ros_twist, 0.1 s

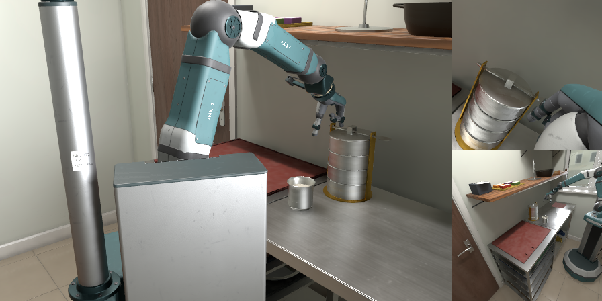R 401 -474 284, 22 -2 -98, 34 -94 9, 62, tips 15 -6 125, 15 100 126, 6 43 74. Base. Camera -756 78 636, 93 -19 -32, -21 -98 -2

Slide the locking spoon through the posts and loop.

twist: {linear: {x: -0.005, y: 0.007, z: 0.001}, angular: {x: 0.00, y: 0.00, z: 0.00}}
gripper: {position: 0.062}
thumb: {thumb_x: 0.000, thumb_y: 0.000, thumb_z: 0.000}
index: {index_x: 0.000, index_y: 0.000, index_z: 0.000}
middle: {middle_x: 0.000, middle_y: 0.000, middle_z: 0.000}
cmd_vel: {linear: {x: 0.000, y: 0.000}, angular: {z: 0.00}}
